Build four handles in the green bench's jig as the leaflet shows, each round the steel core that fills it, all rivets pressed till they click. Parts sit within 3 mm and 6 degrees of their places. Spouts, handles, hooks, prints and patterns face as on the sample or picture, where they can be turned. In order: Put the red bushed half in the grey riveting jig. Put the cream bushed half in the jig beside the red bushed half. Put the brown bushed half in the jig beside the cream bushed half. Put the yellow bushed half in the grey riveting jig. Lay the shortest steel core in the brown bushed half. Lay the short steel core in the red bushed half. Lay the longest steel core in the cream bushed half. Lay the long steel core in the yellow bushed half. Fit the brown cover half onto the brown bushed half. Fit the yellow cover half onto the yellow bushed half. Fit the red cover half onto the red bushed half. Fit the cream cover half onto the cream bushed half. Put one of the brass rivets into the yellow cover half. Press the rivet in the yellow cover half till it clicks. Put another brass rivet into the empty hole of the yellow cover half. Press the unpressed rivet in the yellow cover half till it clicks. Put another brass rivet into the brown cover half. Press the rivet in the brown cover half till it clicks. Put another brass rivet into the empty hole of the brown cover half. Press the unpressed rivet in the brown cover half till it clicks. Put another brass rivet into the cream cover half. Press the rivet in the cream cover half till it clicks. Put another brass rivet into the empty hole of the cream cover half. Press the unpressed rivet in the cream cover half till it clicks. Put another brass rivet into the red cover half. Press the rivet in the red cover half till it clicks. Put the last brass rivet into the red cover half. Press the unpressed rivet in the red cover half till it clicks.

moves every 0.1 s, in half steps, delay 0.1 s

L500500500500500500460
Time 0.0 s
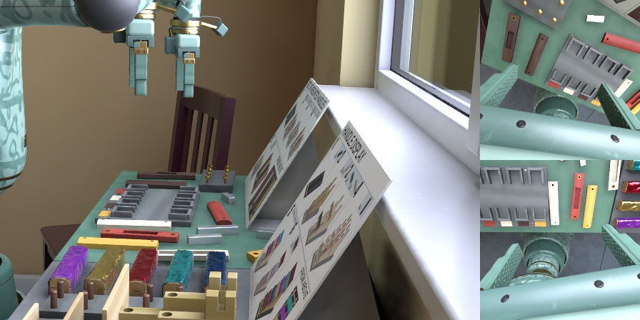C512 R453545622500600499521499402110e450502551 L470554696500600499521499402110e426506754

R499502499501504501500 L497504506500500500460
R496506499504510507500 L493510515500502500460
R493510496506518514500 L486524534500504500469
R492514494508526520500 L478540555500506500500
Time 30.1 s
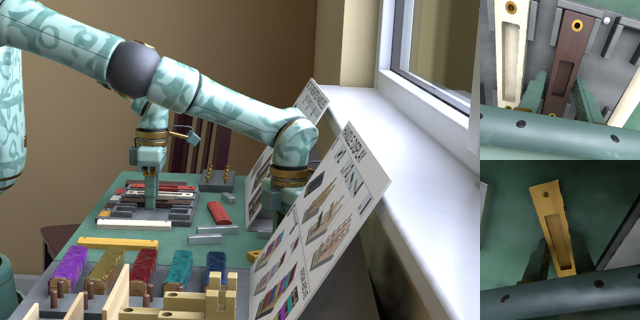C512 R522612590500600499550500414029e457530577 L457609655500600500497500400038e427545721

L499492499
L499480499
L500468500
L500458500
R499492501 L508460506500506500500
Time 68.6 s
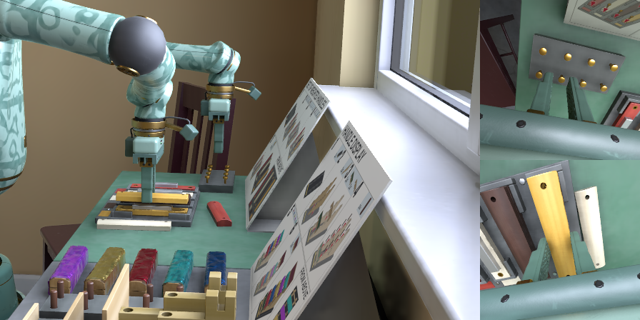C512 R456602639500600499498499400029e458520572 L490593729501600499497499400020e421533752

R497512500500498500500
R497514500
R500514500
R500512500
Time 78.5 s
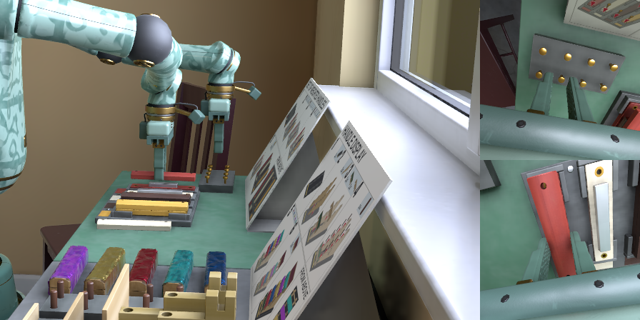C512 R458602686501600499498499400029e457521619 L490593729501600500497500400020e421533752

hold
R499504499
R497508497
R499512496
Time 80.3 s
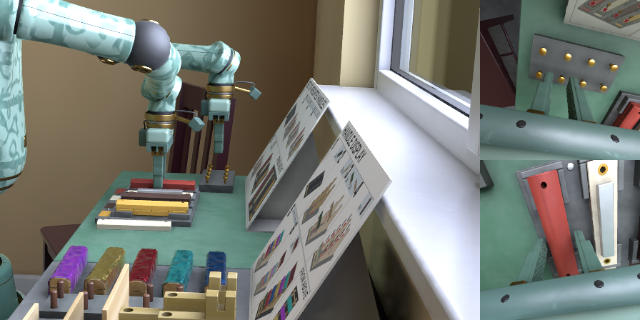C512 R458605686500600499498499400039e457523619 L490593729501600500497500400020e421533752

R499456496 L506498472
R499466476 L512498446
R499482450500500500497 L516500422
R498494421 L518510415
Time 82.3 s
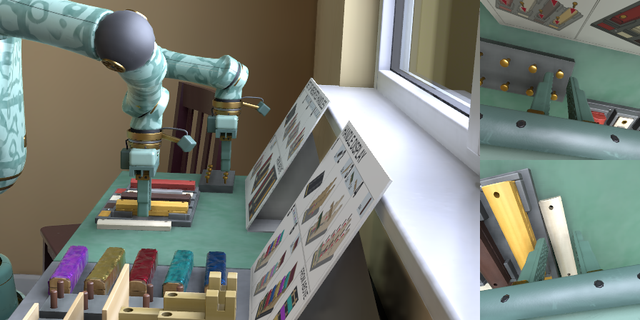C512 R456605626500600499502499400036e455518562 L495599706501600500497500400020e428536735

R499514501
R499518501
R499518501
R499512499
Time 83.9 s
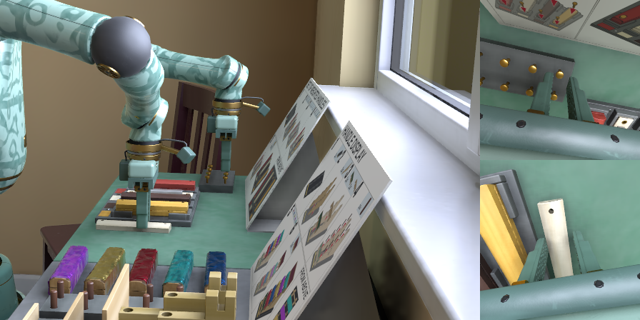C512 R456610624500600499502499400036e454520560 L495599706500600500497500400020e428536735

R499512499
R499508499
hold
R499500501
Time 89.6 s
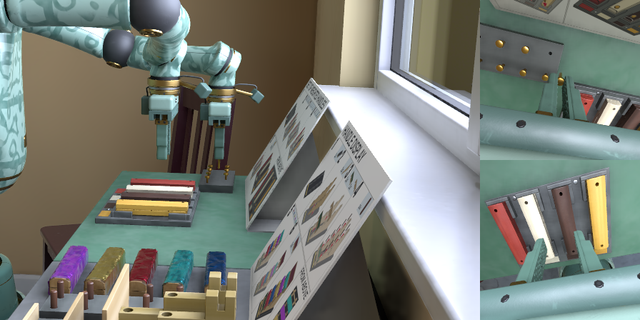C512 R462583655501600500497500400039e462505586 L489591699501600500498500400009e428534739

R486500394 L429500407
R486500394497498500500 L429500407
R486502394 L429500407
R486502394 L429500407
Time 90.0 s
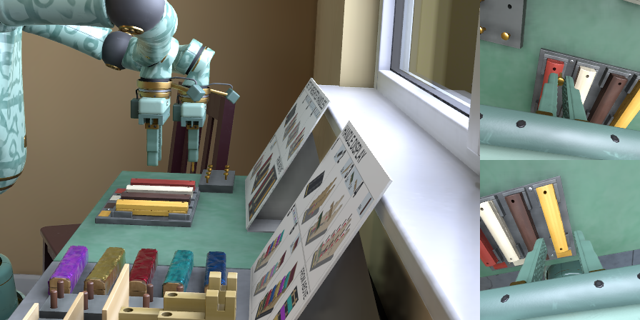C512 R459582633501600500498500400039e457503564 L475589681500600500498500400009e428535737

R486500394 L430500409
R486500394 L430500409
R484502395 L430500409
R486502397 L432500410e506508438
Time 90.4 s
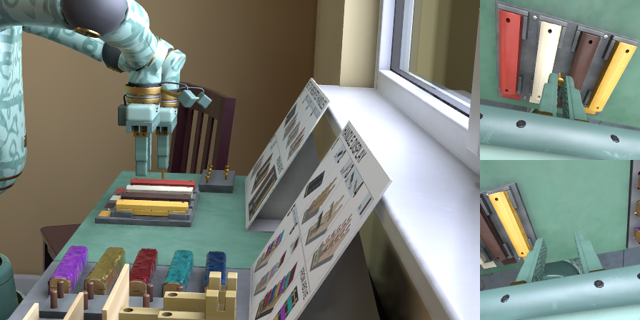C512 R456582611500600500498500400039e444504543 L460590661500600500498500400009e430535728

R487504404 L436504414e501512438
R488506416 L443512427
R491508442 L461516452
R495510466 L479518473
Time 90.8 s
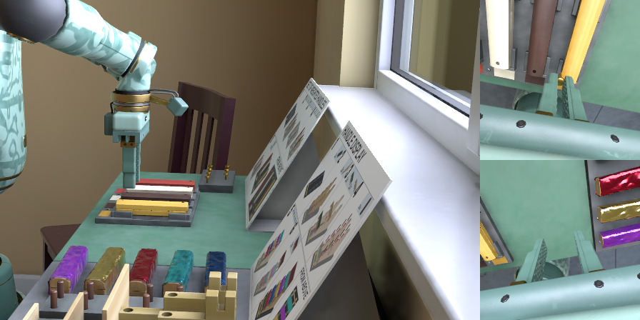C512 R453583591500600500498500400039e426506528 L446591643500600500498500400009e431537714

R497506486 L493512490
L499504499
hold
hold
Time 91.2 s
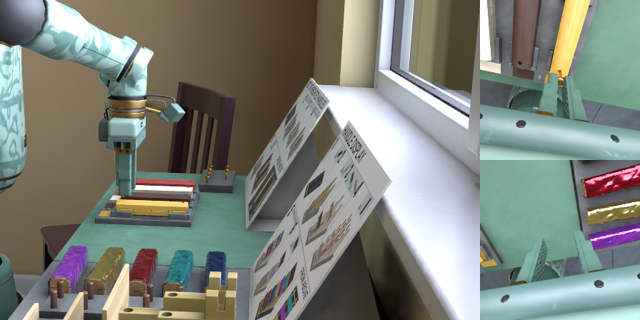C512 R452584586500600500498500400039e421507525 L444594640500600500498500400009e430539711

L499504501499502499500
L499510504
L497514503
L499516501
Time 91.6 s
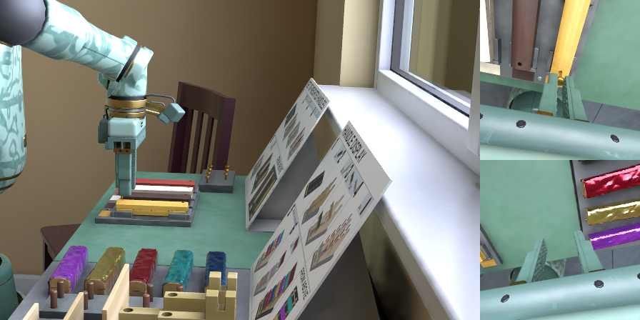C512 R452584586500600499498499400039e421507525 L443595640500600499497499400009e430540712

L499520499
L497522500
L497522500
L499518501
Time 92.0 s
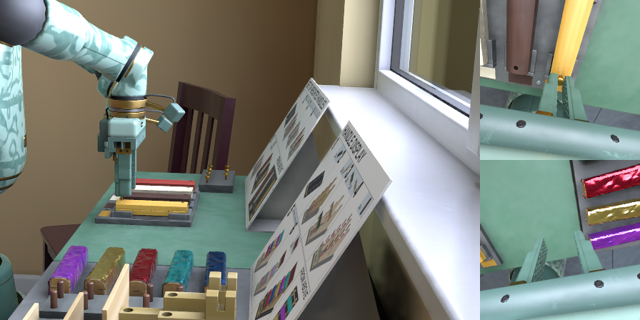C512 R452584586500600499498499400039e421507525 L443600640500600499497499400009e429542712

hold
L500502500
R500500500
hold
L500502500500500500510
hold
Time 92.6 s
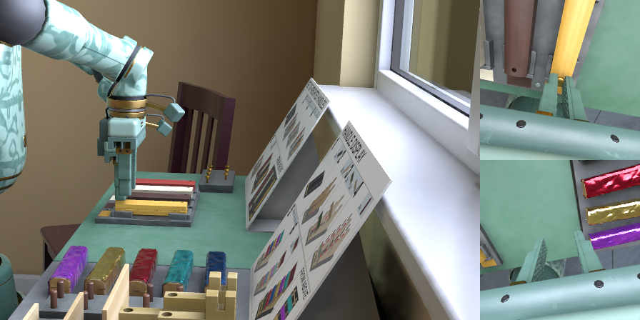C512 R452584586500600499498499400039e421507525 L443601640500600499497499400009e428543711

hold
hold
hold
L499494501
L499488501
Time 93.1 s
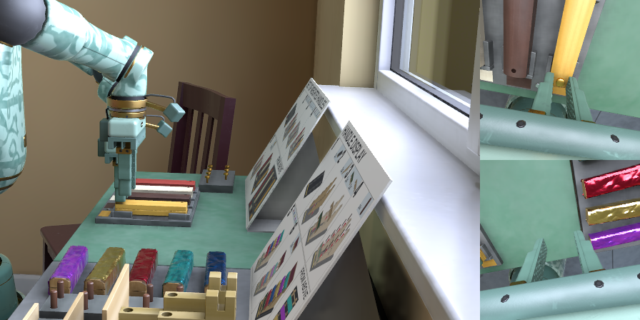C512 R452584586500600499498499400039e421507525 L443601640500600499497499400019e428544711

L500486508
L500490514
L501498516
L501506516
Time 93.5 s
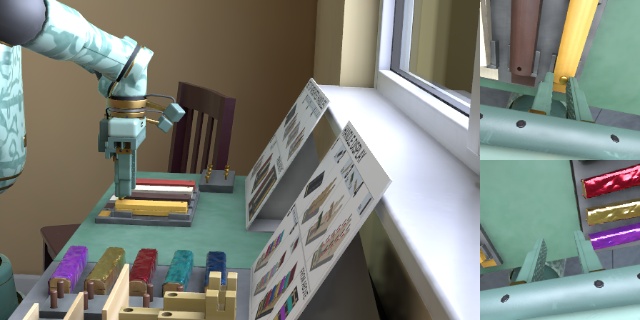C512 R452584586500600499498499400039e421507525 L443599642500600499497499400019e429542713

L498516510
L499520504
L499526501
L499530501
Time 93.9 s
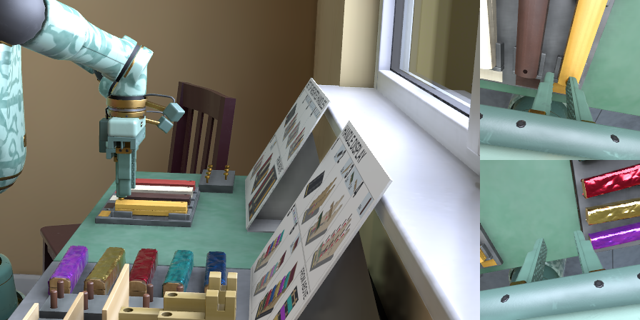C512 R452584586500600499498499400039e421506525 L443600643501600498497498400018e428543715

L499530504
L499530504
hold
hold
L499512504
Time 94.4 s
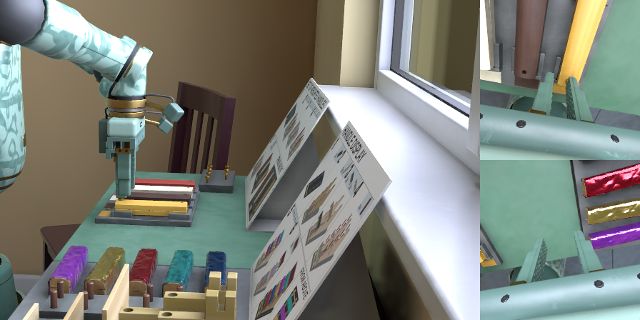C512 R452584586500600499498499400039e421507525 L443600643501600497497497400018e428544715

L499498504e501500496
L499486501e503496497
L500480503
L510482516
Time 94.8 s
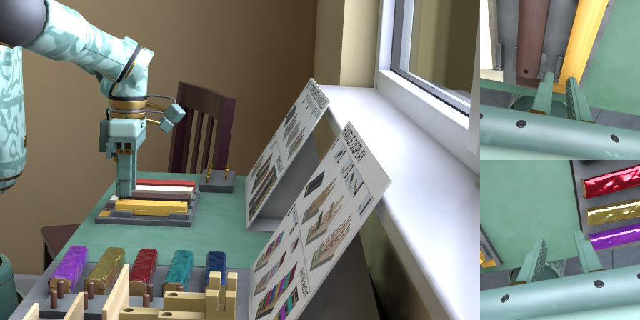C512 R453584586500600499498499400039e421507525 L443599644500600499497499400019e428543715

L522492534500500500503
L538496558
L547498577
L554498590
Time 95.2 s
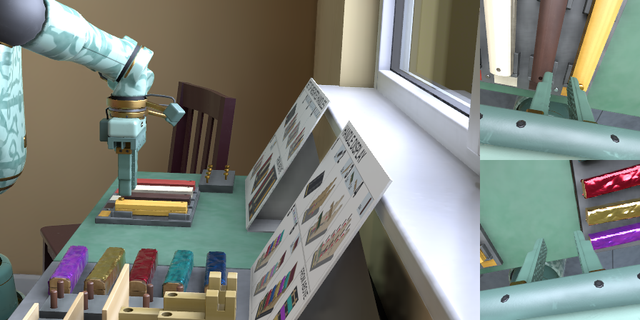C512 R453584586500600499498499400039e421507525 L448597651500600499497499400022e429541721

L557500593501500501500
L560500593
L560500593
L558500594
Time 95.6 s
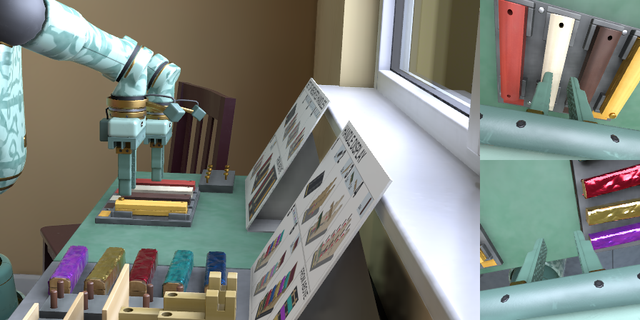C512 R452584586500600499498499400039e421507525 L460597670500600499497499400022e427540735

L557500593
L557500593501498499500e486498531
L558500591
L554504587
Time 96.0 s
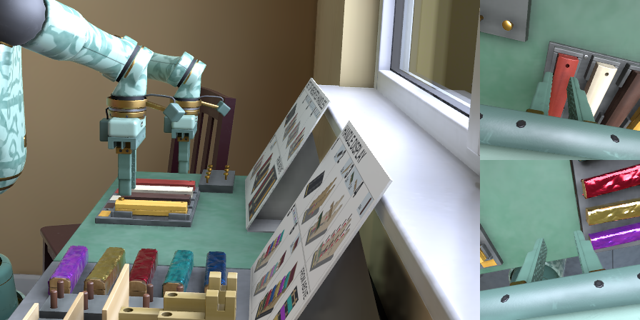C512 R452584586500600499498499400039e421507525 L473597690500600499498499400022e424538743

L547506574
L532508553
L518510530
L507508513
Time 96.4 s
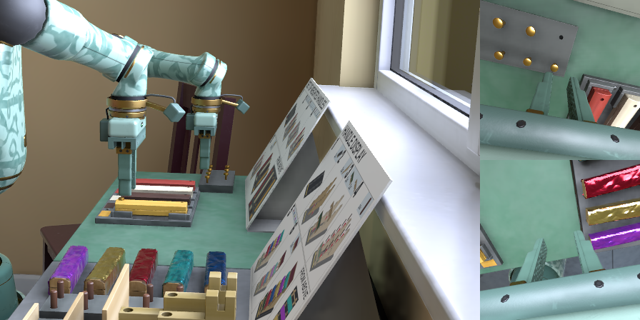C512 R453584586500600499498499400039e421507525 L483598705500600499498499400022e423537746

hold
L500500500
hold
L499500499
L499508499
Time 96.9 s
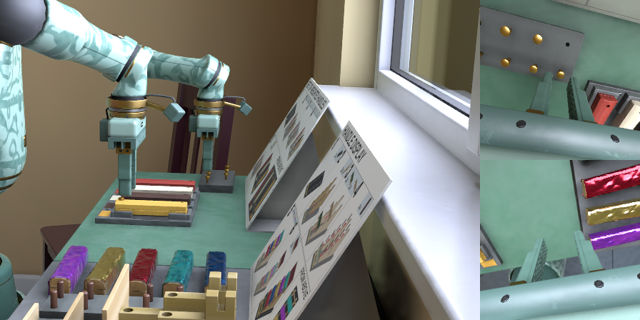C512 R452584586500600499498499400039e421507525 L484599707500600499498499400022e423538746

L499518499
L500522500
L500520500
L500514500
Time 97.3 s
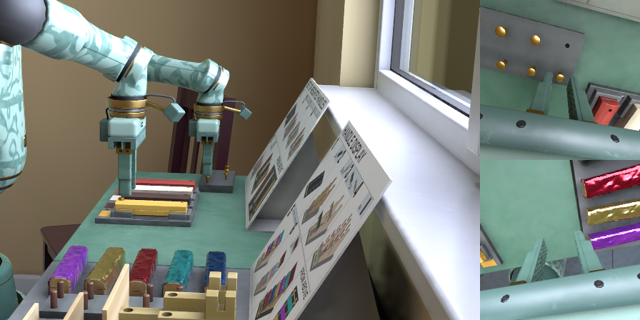C512 R452584586500600499498499400039e421507525 L484603707500600499498499400022e422539745

L499504499500502500500
hold
L500498500500500500478
hold
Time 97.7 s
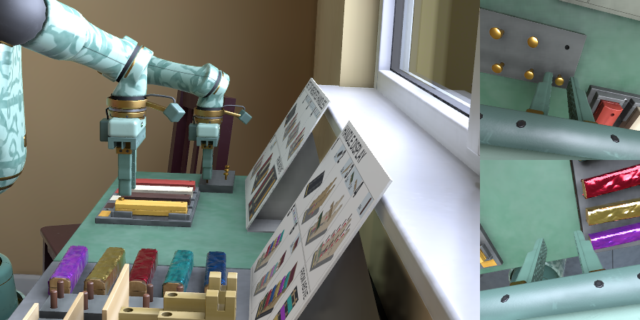C512 R452584586500600499498499400039e421507525 L484604707500600499497499400022e422540744

hold
hold
hold
L499486499
L499472499
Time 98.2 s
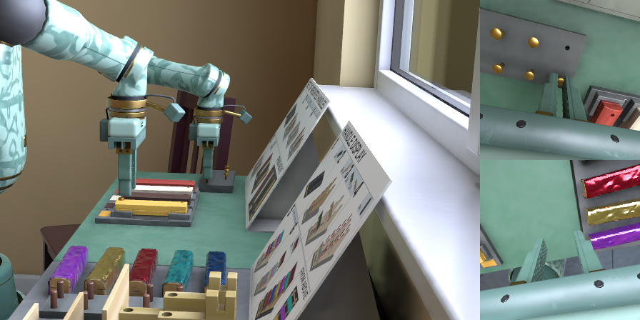C512 R452584586500600499498499400039e421507525 L484604707500600499498499400009e422540744

L499452496
L497440489
L493444462
L488458431
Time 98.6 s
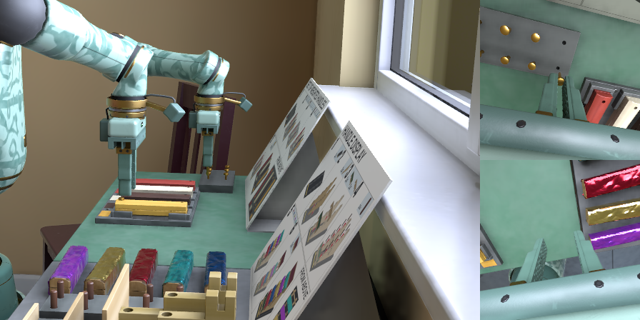C512 R452584586500600499498499400039e421507525 L484595706500600499498499400009e423536746

L487476407
L484490395
L483498391
L483500391
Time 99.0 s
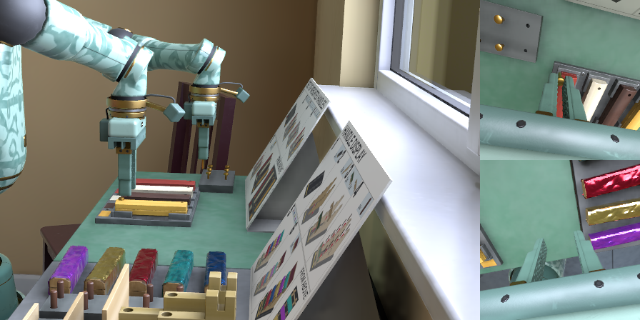C512 R452584586500600499498499400039e421507525 L481590688500600500498500400009e428533737

L484500390
L483498391
L483498391
L486500394
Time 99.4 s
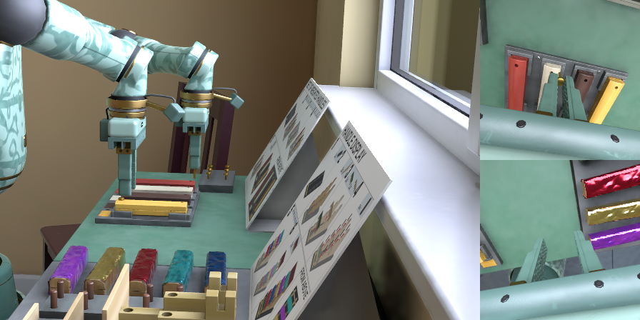C512 R453584586500600499498499400039e421507525 L478590664499600500498500400009e432533721

L485506402
L485512414
L489516440
L495516469
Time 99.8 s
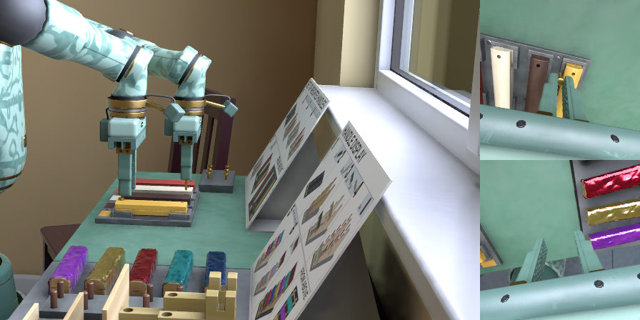C512 R453584586500600499498499400039e421507525 L475591643499600500498500400009e432532702

L499512490
hold
hold
hold
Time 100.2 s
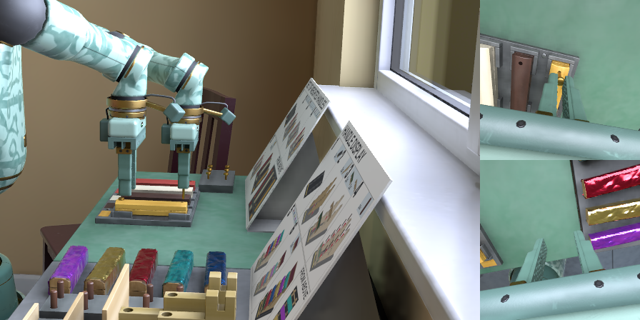C512 R453584586500600499498499400039e421507525 L474594639500600499498499400009e431533697

L496502501
L494508500
L496514499
L499516499
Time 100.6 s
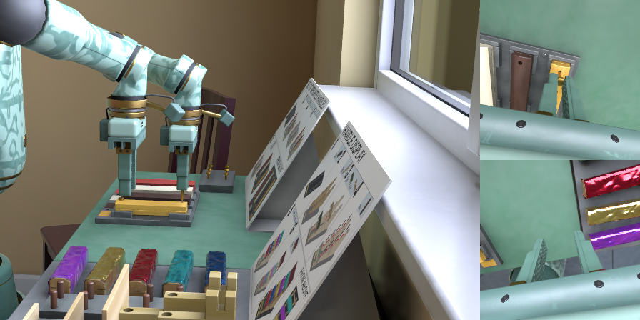C512 R452584586500600499498499400039e421507525 L473595639500600499497499400009e431534698

L500520500
L500522500500500497500
L500522500
L500516500
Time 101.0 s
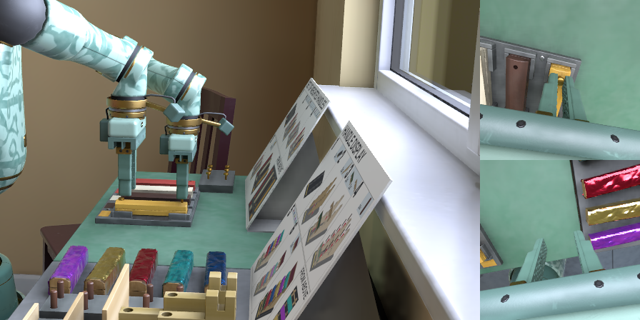C512 R452584586500600499498499400039e421507525 L474599639500600500498500400009e430536696

L500508500
hold
hold
L500502500500500500510
hold
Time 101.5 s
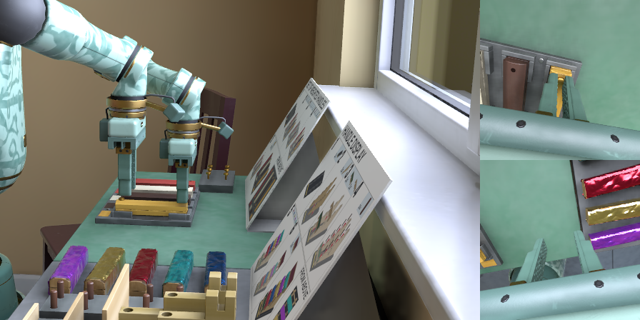C512 R452584586500600499498499400039e421507525 L474601639501600499498499400009e429537696

hold
hold
L497494500
L497488500
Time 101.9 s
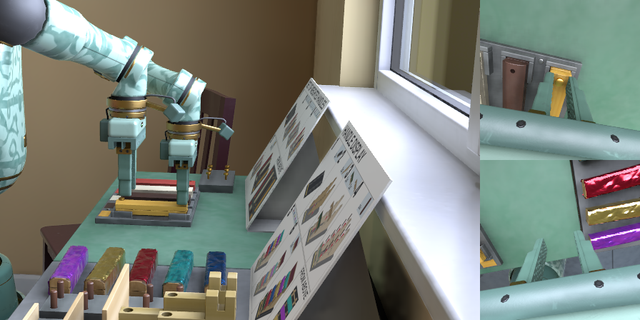C512 R452584586500600499498499400039e421507525 L474601639501600499498499400019e429537696

L499488504
L500490511
L501494516
L500502517
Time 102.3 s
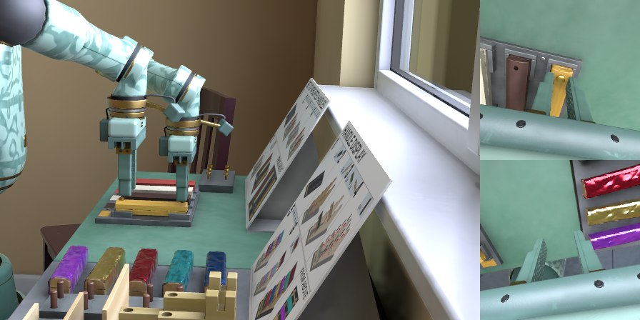C512 R452584586500600499498499400039e421507525 L474599640501600499497499400019e430536698

L498510513
L499518507
L500522503
L500528503
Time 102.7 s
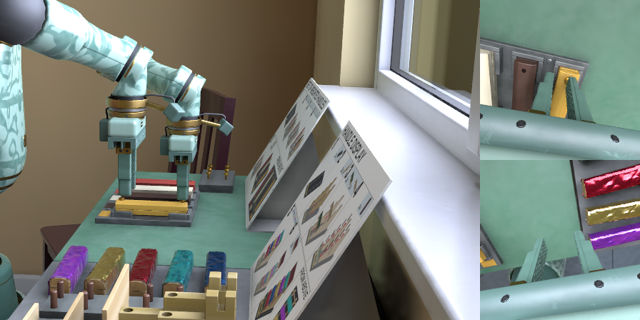C512 R452584586500600499498499400039e421506525 L474600642501600499497499400019e430537700

L499530504
hold
hold
L500528506
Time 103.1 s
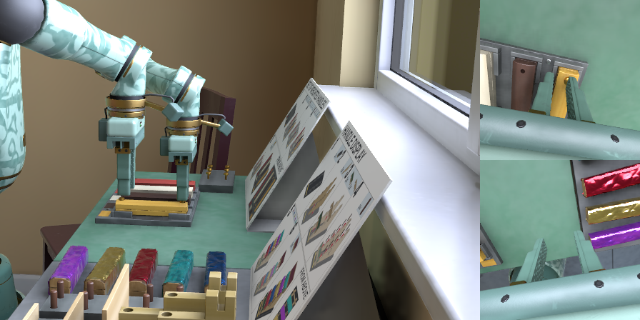C512 R452584586500600499498499400039e421506525 L474600642501600498497498400018e430537700

hold
hold
L500512506
L500496506
L500486503
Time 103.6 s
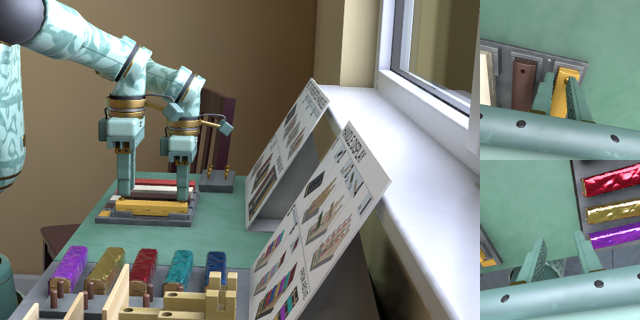C512 R452584586500600499498499400039e421507525 L474600642501600498497498400019e430537700

L499480504
L504482518
L512490541501500501503
L521496570
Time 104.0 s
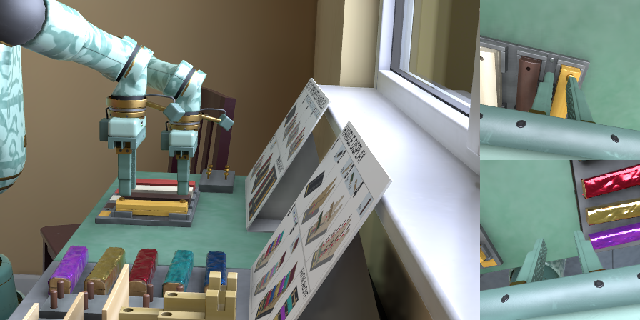C512 R452584586500600499498499400039e421507525 L474597644501600499498499400019e431536702

L525500591
L526500604
L527500608
L529500609
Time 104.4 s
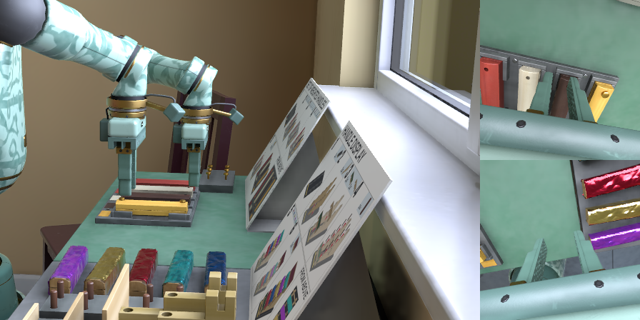C512 R452584586500600499498499400039e421507525 L479597661500600499498499400022e431536716

L530500608
L530500608
L529500609
L529500609
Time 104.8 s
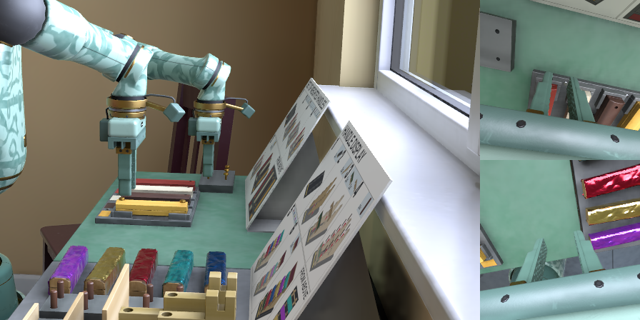C512 R452584586500600499498499400039e421507525 L486597685500600499497499400022e429536730

L530500608
L529502601
L525506588
L516510562
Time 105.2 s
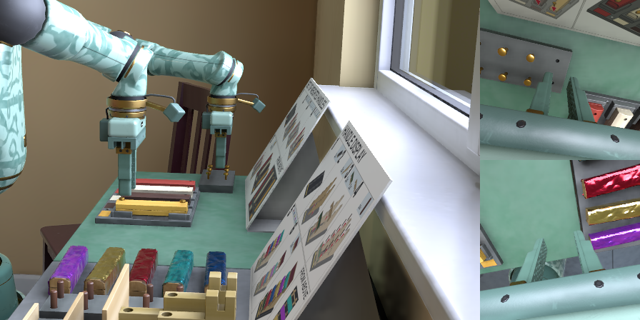C512 R452584586500600499498499400039e421507525 L492597707500600499497499400022e427535739

L510510535
L504508516
hold
hold
